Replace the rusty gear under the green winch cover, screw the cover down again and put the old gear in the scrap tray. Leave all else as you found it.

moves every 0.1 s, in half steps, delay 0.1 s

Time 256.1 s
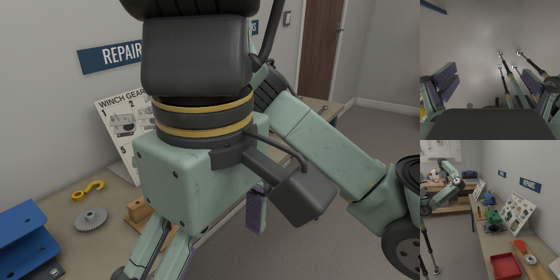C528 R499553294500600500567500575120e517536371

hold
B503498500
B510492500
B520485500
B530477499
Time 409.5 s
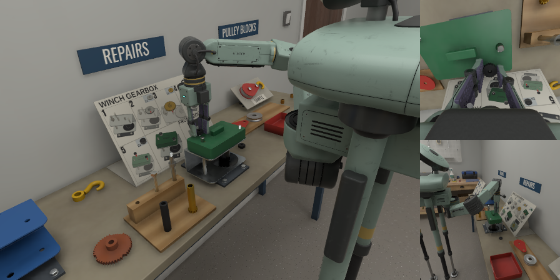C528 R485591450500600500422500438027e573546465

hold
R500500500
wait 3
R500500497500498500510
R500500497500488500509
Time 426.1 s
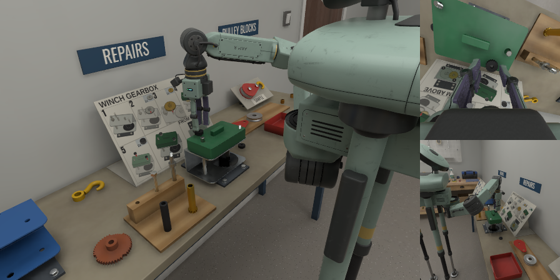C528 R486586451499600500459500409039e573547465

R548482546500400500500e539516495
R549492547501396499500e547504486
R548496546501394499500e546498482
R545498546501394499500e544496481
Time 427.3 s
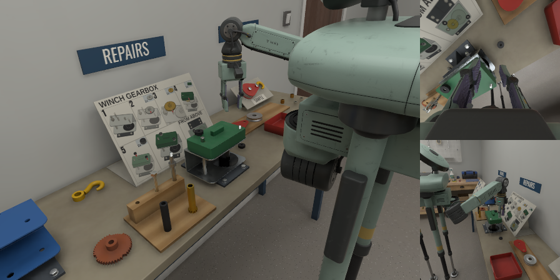C528 R514582479499600500598501521039e597551457

R537572536500426500500e532544497
R527592527500450500500e530560503
R515600516
R505592507501494499500
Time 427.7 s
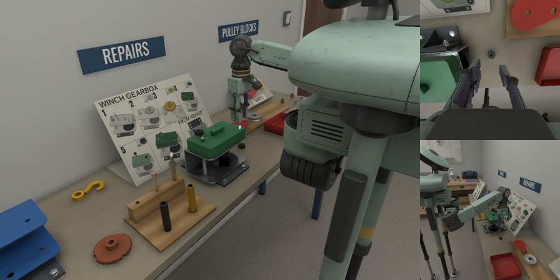C528 R523599487499600500571501571039e604560456

R501582501
R500568500
R500552500
R500532500
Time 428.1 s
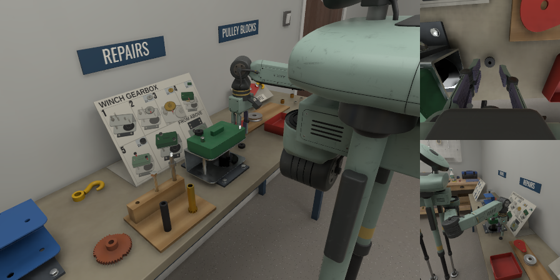C528 R523615487500600500570500571039e607569457

R500514500
hold
hold
R500514497500502500500
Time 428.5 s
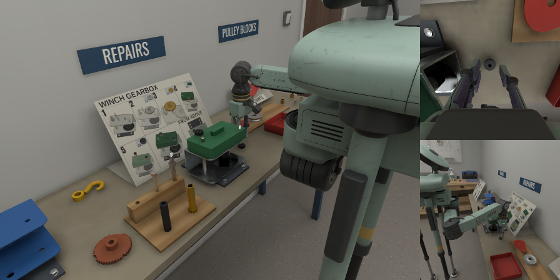C528 R523618487500600500570500571039e607571457

R501528496
R503534497
R501532499
R500524500
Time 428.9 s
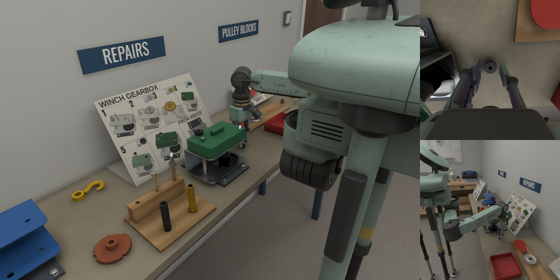C528 R523623487500600500571500570039e608573457

R500516500500500500484
R500508500
hold
hold
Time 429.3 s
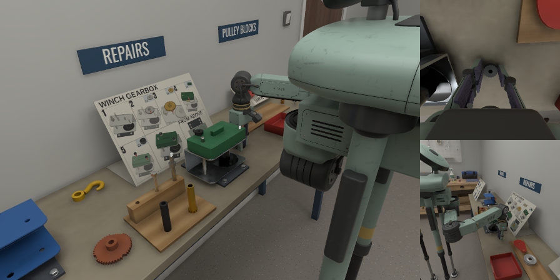C528 R523626487500600500571500570032e608575457

hold
hold
R500476500
R500450500
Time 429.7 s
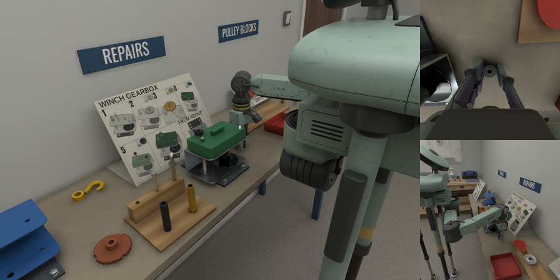C528 R523626487500600500571500570027e608575457

R500422500
R501408499
R500396497
R500392497
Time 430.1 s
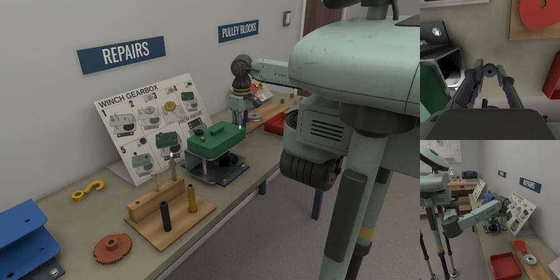C528 R523609487500600501571500570027e607568456

R498394487500498500500
R497398476500494500500
R493412456499482499500
R491434438499470499500e491466492
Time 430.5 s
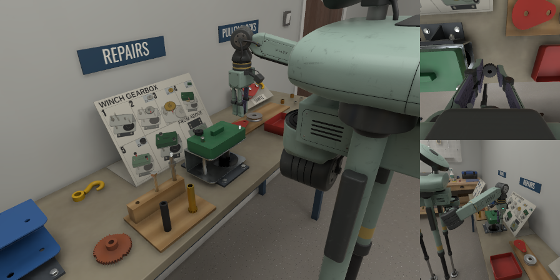C528 R523590484499600501570500572027e604557455

R487464421499462499500
R485490414500460500500
R486514423500466500500
R490526440497472500500
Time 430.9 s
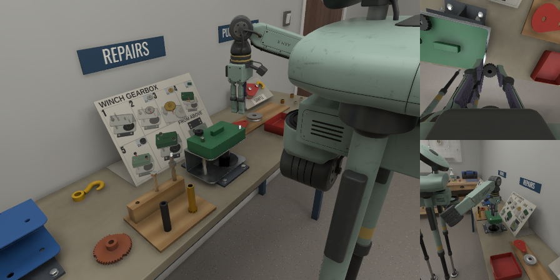C528 R520581467499600502547499588027e603553454

R492532461497480500500
R496534480497488500500
R498522493e503508500
R500508497500498500500
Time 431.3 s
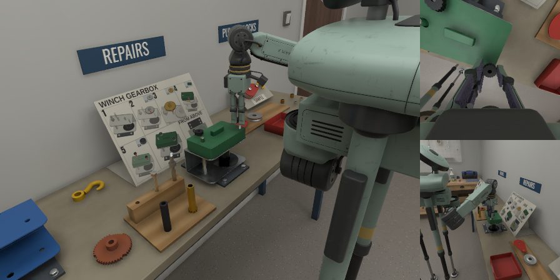C528 R519586460500600501536500593027e604558456

hold
hold
R500504503
R500508503
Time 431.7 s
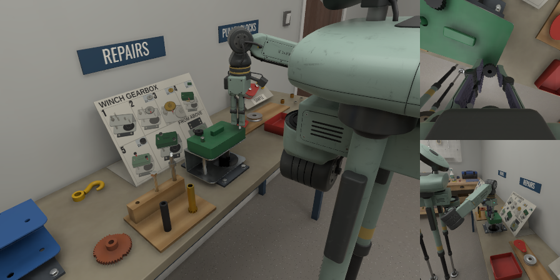C528 R519587459500600501536500593027e604557455

R500510500
R500510500
R500510500
R500508500
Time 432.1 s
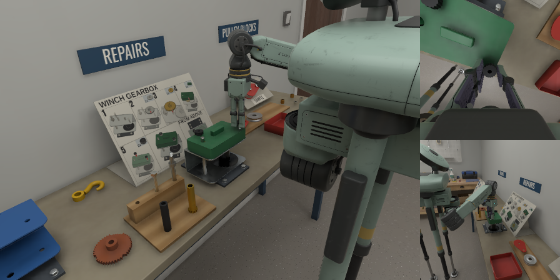C528 R519589460500600501536500593027e604559455

R500506500
R500504500500508500500
R500504500500546500500
R500504500500588500500e514450469
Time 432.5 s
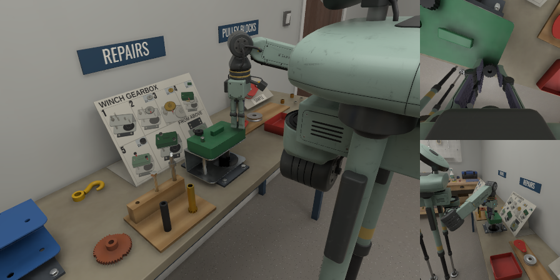C528 R519590460499600501541500591027e604559455

R500504500500610500500
R501504499499618501500e511452467
R501504499499618501500e507476480
R501504499499618501500e502492491
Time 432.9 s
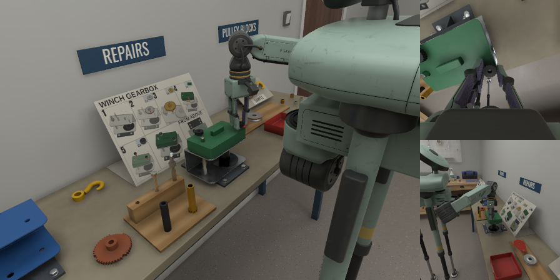C528 R519590460499600501593500537027e607549449

R499504499500616500500e500500500
R499504499499614501500e500504503
R499504499499618501500e500502500
R499504499499616501500e501500499
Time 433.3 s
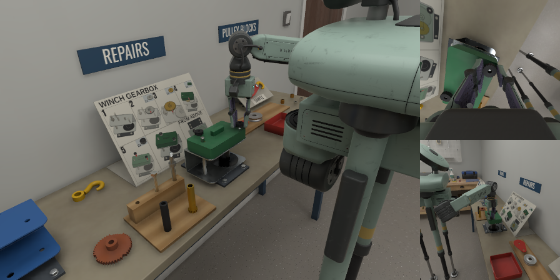C528 R519590460500600500590501456027e607548448

R499504499499614501500e501504501
R499504499499618501500e500506503
R499504499500618500500e500500500
R499504499500616500500e500498500
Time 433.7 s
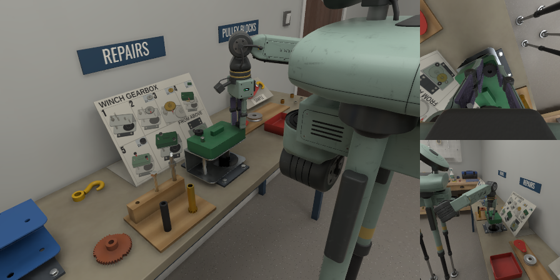C528 R519590460500600500527500404027e607548448

R499504499499614501500e500504503
R497502500499616501500e500506503
R497502500500614500500e500500500
R497502500500618500500e499506504
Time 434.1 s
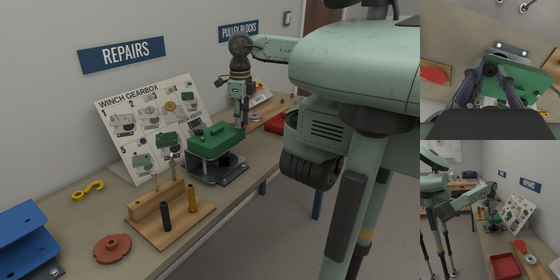C528 R519590459500600500448500415027e607547448

R497502500499616501500e500508506
R499502501499618501500e500510506
R499504501501616501500e502508504
R499504501501608501500e501498499
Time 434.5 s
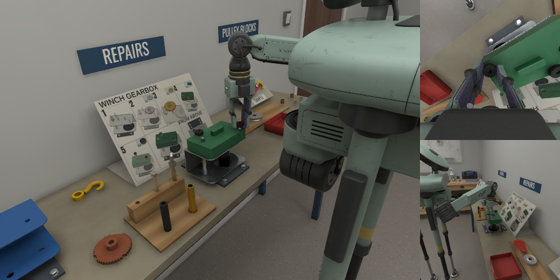C528 R519590459500600500404500471027e607548449

R499502501499570501500
R500502500499528501500
hold
hold
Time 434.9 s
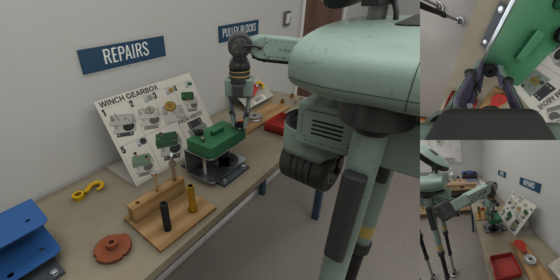C528 R519590459500600500403500522027e607547448

R500500500500500500500
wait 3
R500502500500498500510
R501502501500488500509
R501502501500450500500
R500500500500412500500
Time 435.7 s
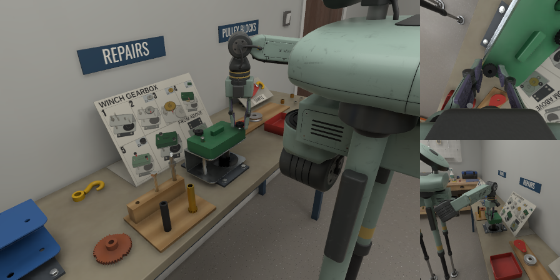C528 R519591460500600500401500516035e607547448

R499500501500390500500e491536525
R500500500500388500500e497510506
R500500500501386499500e499500501
R500500500500386500500e500500500
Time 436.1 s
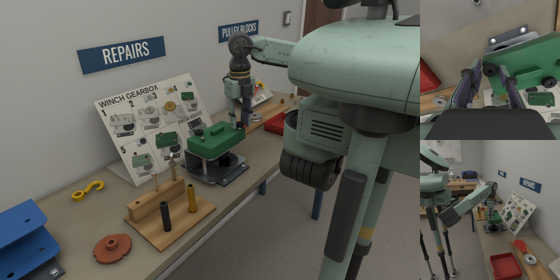C528 R519591460500600500419500442036e606554452

R500500500500386500500e503496497
R500500500500386500500e503492494
R500500500501384499500e499506504
R500500500500388500500e499508504
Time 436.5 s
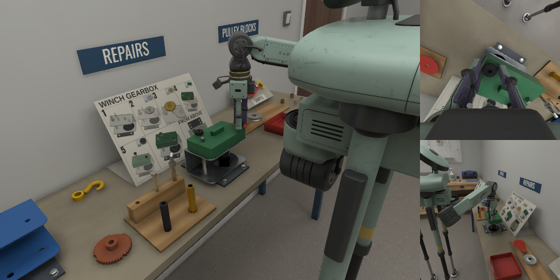C528 R519591460500600500488500401036e606553452

R500500500500388500500e503502500
R500500500500384500500e500500500
R500500500500384500500e499502501
R500502500500384500500e500496497
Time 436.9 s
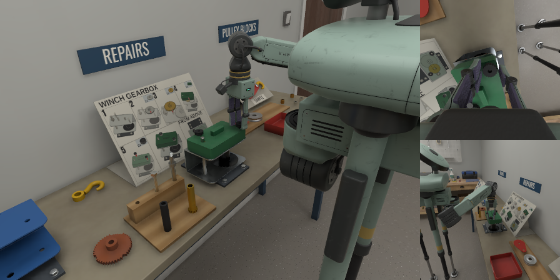C528 R519591459500600500556500417036e606554453

R500500500501388499500e503494497
R500500500501386499500e500498500
R500500500500386500500e500502500
R500500500500386500500e503498497
